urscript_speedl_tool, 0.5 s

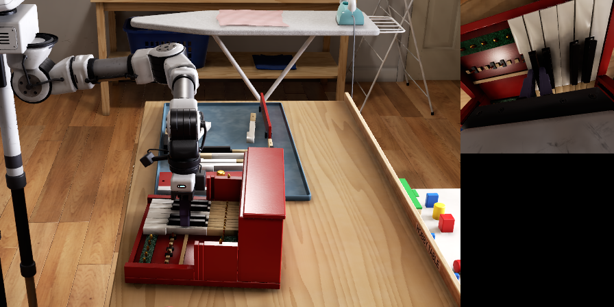R -88 787 1419, 1 100 -1, 5 1 100, 10. Base. Camera 843, 1 40 91, 100 -1 0

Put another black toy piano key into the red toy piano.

speedl(in_tool([0.000, 0.000, -0.006, 0.00, 0.00, 0.00]), a=5)
rq_move(197)
set_base([0.000, 0.000, 0.000])
